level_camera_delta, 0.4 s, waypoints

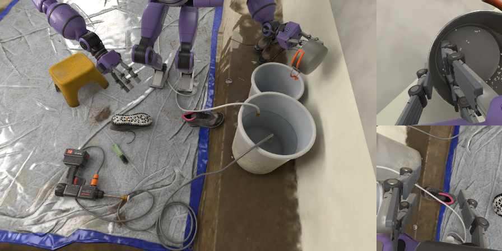R -253 836 679, 64 58 -51, -60 79 14, 70. L 543 636 741, 50 -30 -81, -62 53 -58, 18. Camera 1265, 2 87 49, 100 -3 0

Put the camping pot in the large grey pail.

R500500500 L504496448508485536482
